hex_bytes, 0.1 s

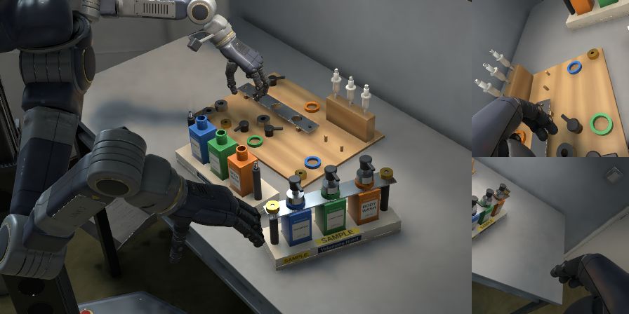R -90 776 763, 0 100 0, 92 0 38, 96, tips 15 -12 123, 21 106 124, 4 106 125, -13 107 122, -28 104 102. L -50 1046 1552, -1 100 0, -90 -1 43, 50, tips 15 -14 124, 24 -79 126, 6 -80 125, -10 -40 66, -21 -39 59. Base. Camera 1160, -5 63 78, 100 7 0

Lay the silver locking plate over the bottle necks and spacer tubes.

8008008008008008000008008008008008008008008008008008008008008008007977B583D80380066F7A7800800800800800800800800800800800800800800800800800800
